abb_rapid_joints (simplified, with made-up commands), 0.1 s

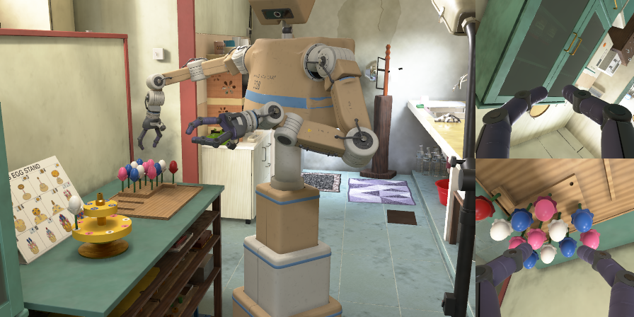R joints 54 75 -66 76 -72 -24 69, 331 -648 246, 8 -30 -95, 95 32 -2, 50, tips 0 -34 146, 0 33 146. L joints 7 40 -24 127 24 -48 -32, 517 327 467, 99 4 -14, -11 85 -52, 16, tips 0 16 146, 0 -16 147. Torso joints 693. Base. Camera 998 1464 691, -46 -86 -23, -88 47 -1
T_ROB_R: MoveAbsJ [54.4,74.5,-65.8,76.1,-72.2,-23.8,68.9], v10, fine, tool0;
T_ROB_R: g_MoveTo 50.0;
T_ROB_R: Set_thumb [0.0,-33.5,146.3];
T_ROB_R: Set_index [0.0,33.1,146.4];
T_ROB_L: MoveAbsJ [7.0,40.1,-24.2,127.2,24.2,-47.7,-31.8], v10, fine, tool0;
T_ROB_L: g_MoveTo 15.7;
T_ROB_L: Set_thumb [0.0,16.5,146.2];
T_ROB_L: Set_index [0.0,-15.8,146.6];
Set_torso [693.0];
Set_base [0.0,0.0,0.0];

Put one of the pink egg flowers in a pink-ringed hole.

T_ROB_R: MoveAbsJ [54.6,74.3,-65.8,75.9,-72.4,-24.0,68.9], v300, fine, tool0;
T_ROB_R: g_MoveTo 49.6;
T_ROB_R: Set_thumb [0.0,-34.3,146.4];
T_ROB_R: Set_index [0.0,33.5,146.3];
T_ROB_L: MoveAbsJ [7.0,40.4,-24.1,127.0,23.8,-47.6,-31.3], v200, fine, tool0;
T_ROB_L: Set_thumb [0.0,16.6,146.2];
T_ROB_L: Set_index [0.0,-15.9,146.5];
Set_base [-13.2,-13.0,-1.7];
